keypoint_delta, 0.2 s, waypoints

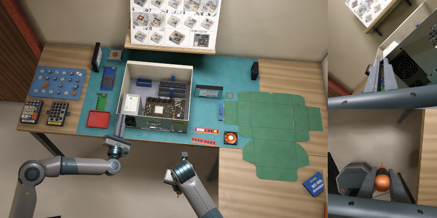R 52 1336 295, -1 100 0, 96 1 -29, 29. L -225 1387 661, 11 0 99, 80 60 -9, 8. Base. Camera 2401, -1 89 45, 100 1 0

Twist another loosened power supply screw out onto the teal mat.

R499499498510501500493500505 L491497497496477501503527500 B500501500
